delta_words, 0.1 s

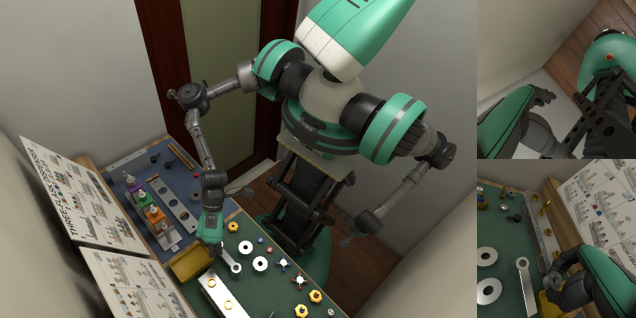R -67 865 399, 0 100 -1, -9 -1 -100, 23, tips 15 27 124, 25 65 125, 7 65 125, -10 43 56, -22 42 51. L 411 1012 568, -25 56 79, -64 -71 30, 96, tips 15 12 123, 21 -106 124, 4 -106 125, -13 -107 122, -28 -104 102. Base. Camera 1846, 0 76 66, 100 0 0

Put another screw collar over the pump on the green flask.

R left 42 up 18 away 27 tipaway 1 cw 4 close 15t503527490i497486495m499486494r500500500l500500500 L right 0 B500500500
